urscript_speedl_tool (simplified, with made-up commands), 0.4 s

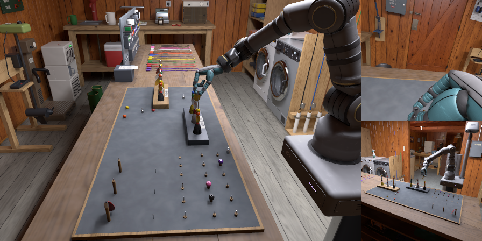R 65 334 854, -31 81 -49, -90 -9 43, 0, tips 13 31 105, 13 48 106, 6 37 58. Base. Camera 535, 0 46 89, 100 0 0

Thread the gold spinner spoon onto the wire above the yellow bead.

speedl(in_tool([-0.005, -0.001, 0.006, 0.00, 0.00, 0.00]), a=5)
rq_move(253)
set_thumb([0.000, 0.000, 0.000])
set_index([0.000, 0.000, 0.000])
set_middle([0.000, 0.000, 0.000])
set_base([0.000, 0.000, 0.000])
